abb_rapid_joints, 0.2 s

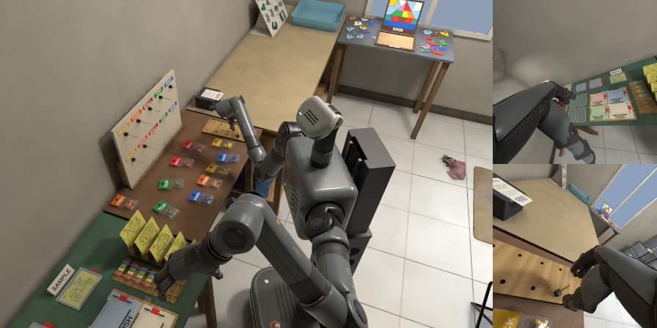R joints 13 12 71 109 135 100 -131, 228 -688 876, -4 -5 -100, -71 -70 6, 45, tips 17 16 124, 26 77 125, 6 77 124, -15 78 121. L joints 57 97 -3 105 98 -103 31, 467 387 1355, 0 0 -100, -100 0 0, 96, tips 17 13 122, 29 -106 123, 6 -107 125, -18 -107 121. Torso joints 652. Base. Camera 414 777 2098, -11 -69 -71, -99 15 1
T_ROB_R: MoveAbsJ [12.7,11.8,70.6,108.8,135.0,100.4,-130.9], vmax, fine, tool0;
T_ROB_R: g_MoveTo 44.8;
T_ROB_R: Set_thumb [16.9,16.1,123.6];
T_ROB_R: Set_index [26.3,77.2,125.0];
T_ROB_R: Set_middle [5.6,77.5,124.3];
T_ROB_R: Set_ring [-15.3,77.7,120.9];
T_ROB_L: MoveAbsJ [56.8,97.2,-3.2,105.3,98.1,-103.1,30.5], vmax, fine, tool0;
T_ROB_L: g_MoveTo 96.0;
T_ROB_L: Set_thumb [16.8,12.6,122.0];
T_ROB_L: Set_index [29.1,-106.0,123.5];
T_ROB_L: Set_middle [5.6,-106.9,124.6];
T_ROB_L: Set_ring [-18.0,-107.0,121.0];
Set_torso [652.0];
Set_base [0.0,0.0,0.0];

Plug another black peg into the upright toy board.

T_ROB_R: MoveAbsJ [12.7,11.8,70.5,108.9,134.9,100.4,-130.8], vmax, fine, tool0;
T_ROB_R: g_MoveTo 44.7;
T_ROB_R: Set_thumb [17.1,16.2,123.6];
T_ROB_R: Set_index [26.5,77.1,125.0];
T_ROB_R: Set_middle [5.6,76.7,124.4];
T_ROB_R: Set_ring [-15.6,77.1,121.0];
T_ROB_L: MoveAbsJ [56.7,97.3,-3.2,105.3,98.2,-103.0,30.5], vmax, fine, tool0;
